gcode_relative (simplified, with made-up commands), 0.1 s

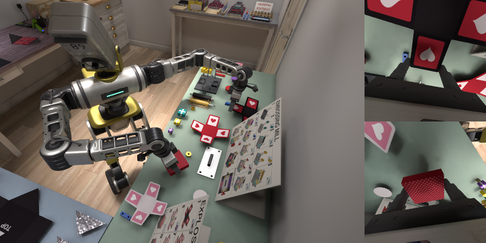R 443 95 75, 1 31 -95, -100 3 0, 86. L 280 576 56, -6 -5 -100, 62 -79 0, 73. Base. Camera 820 -109 774, -58 38 -72, 52 85 2

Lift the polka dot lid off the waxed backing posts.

T1 G91 G1 X-7.4 Y-19.6 Z7.2 A0.0 B-0.1 C1.5 S83.8
T2 G91 G1 X-12.9 Y-5.7 Z9.6 A0.0 B0.0 C0.0 S70.1
